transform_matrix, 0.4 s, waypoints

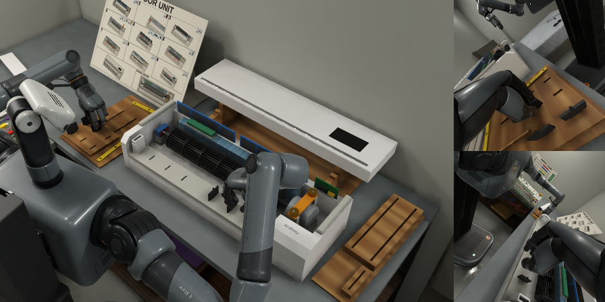R 309 -342 226, 2 7 -100, 11 99 8, 15, tips 16 31 123, 25 63 125, 6 62 124, -13 40 67. L 500 340 53, -2 -12 -99, 24 96 -12, 8, tips 16 -34 123, 24 -57 125, 6 -60 124, -13 -40 67. Base. Camera -378 -718 1165, 62 37 -69, 51 -86 0
right matrix: -0.994 0.105 0.019 0.309 0.107 0.992 0.074 -0.342 -0.011 0.075 -0.997 0.226; gripper: 0.015; thumb: 0.016 0.031 0.123; index: 0.025 0.063 0.125; middle: 0.006 0.062 0.124; ring: -0.013 0.040 0.067
left matrix: -0.971 0.237 -0.019 0.500 0.237 0.964 -0.120 0.340 -0.010 -0.121 -0.993 0.053; gripper: 0.008; thumb: 0.016 -0.034 0.123; index: 0.024 -0.057 0.125; middle: 0.006 -0.060 0.124; ring: -0.013 -0.040 0.067
base: 0.000 0.000 0.000

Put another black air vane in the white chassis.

right matrix: -0.994 0.104 0.015 0.308 0.105 0.992 0.075 -0.342 -0.007 0.076 -0.997 0.226; thumb: 0.016 0.030 0.124; index: 0.024 0.063 0.125; middle: 0.006 0.063 0.124; ring: -0.013 0.040 0.066
left matrix: -0.972 0.233 -0.018 0.499 0.234 0.964 -0.130 0.341 -0.013 -0.130 -0.991 0.054; gripper: 0.002; thumb: 0.016 -0.035 0.124; index: 0.024 -0.055 0.125; middle: 0.006 -0.053 0.124
